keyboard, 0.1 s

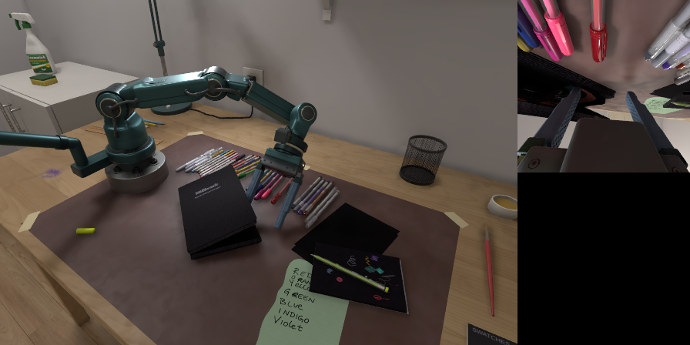R -3 409 451, -40 68 -62, 85 4 -52, 70. Camera 434, -1 56 83, 100 2 0

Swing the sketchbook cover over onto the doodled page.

> a3 s5 x1
